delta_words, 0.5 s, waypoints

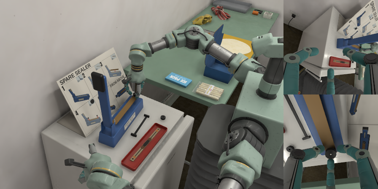R 19 866 1179, 0 100 0, -33 0 94, 34, tips 0 -25 147, 22 13 147, -22 12 147. L -114 746 607, -24 65 72, -26 -76 59, 63, tips 0 40 146, 34 -20 147, -34 -20 147. Base. Camera 968, 4 59 80, 100 -6 0

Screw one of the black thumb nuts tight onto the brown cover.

R down 1 ccw 49 open 1i500500500m500500500 L right 0 tipaway 0 open 1t500500500i500500500m500500500 B500500500
